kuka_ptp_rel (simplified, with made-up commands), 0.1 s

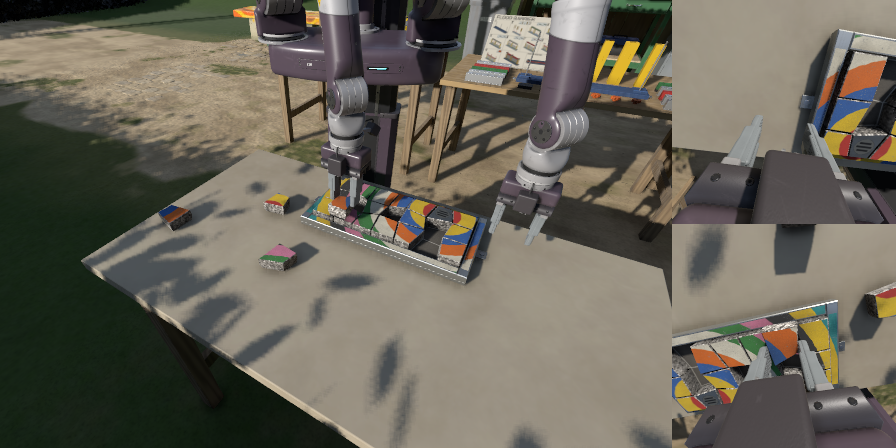R joints -37 46 31 87 -2 16 58, 371 42 891, 0 -1 -100, -32 -95 1, 41. L joints 32 49 31 84 0 15 -52, 391 399 869, 0 0 -100, -33 -94 0, 59. Torso joints 827. Base. Camera 969 162 1322, -74 -18 -64, -22 97 -1

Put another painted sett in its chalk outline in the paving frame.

R: PTP_REL {A1 -3.22, A2 1.50, A3 -1.06, A4 -2.17, A5 0.37, A6 1.67, A7 3.24}
R: GRIP(28.7)
L: PTP_REL {A1 -0.03, A2 -0.01, A3 0.00, A4 0.01, A5 -0.05, A6 -0.01, A7 0.08}
